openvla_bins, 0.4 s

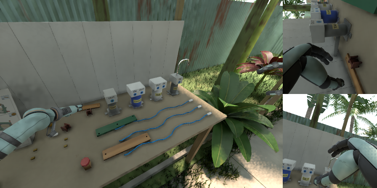R 394 -40 340, -66 25 71, -3 -95 30, 62, tips 13 2 104, 17 77 106, 3 76 105. L -387 102 629, -32 19 93, -81 46 -37, 48, tips 13 -9 105, 18 -70 105, 4 -69 105. Base. Camera 576, 1 -81 -58

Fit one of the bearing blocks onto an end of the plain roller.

128 128 128 128 128 128 195 128 128 128 128 128 128 128 128 128 149 131 183 117 136 161 151 128 128 128 128 128 128 128 128 128 128 128 128
